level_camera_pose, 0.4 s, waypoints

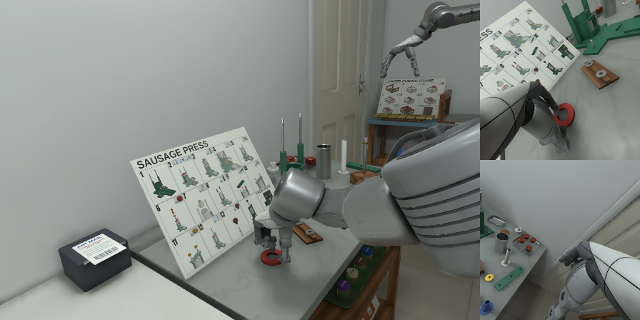R 635 82 1286, 0 100 0, -77 0 64, 104, tips 9 -10 133, 25 112 135, 7 113 135, -11 113 131. L 57 438 634, 0 100 0, 44 0 -90, 12, tips 16 -31 122, 18 -71 124, 6 -47 80, -11 -44 72. Base. Camera 1202, -2 30 96, 100 7 0
R659520571500600500423500564104t500500500i500500500m500500500r500500500 L514609409500600500544500410012t500500500i500500500m500500500r500500500 B500500500

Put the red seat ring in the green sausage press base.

L515615409500600500545500410012
